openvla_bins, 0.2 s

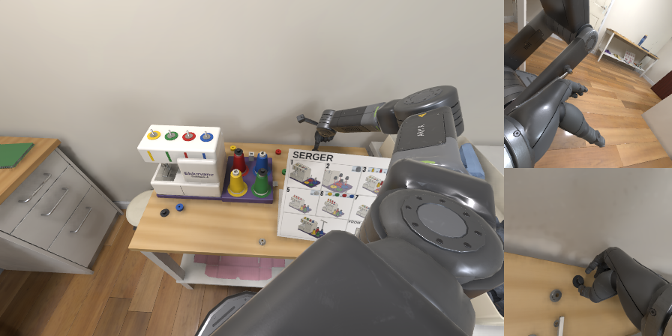R 294 -106 901, -1 65 76, 42 -69 59, 16, tips 15 25 125, 15 68 125, 7 43 74, -10 40 66, -21 39 59. L -227 832 444, 11 97 -21, -99 10 -6, 96, tips 15 12 123, 21 -106 124, 4 -106 125, -13 -107 122, -28 -104 102. Base. Head -37 49. Camera 1419, 1 -65 -76

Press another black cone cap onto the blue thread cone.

128 129 129 128 128 128 41 128 128 128 128 128 128 128 128 128 128 128 128 128 128 128 128 128 128 128 128 128 255 128 128 128 128 128 128 128 128 128 128 128 128 128 128 128 128 128 128 128 128
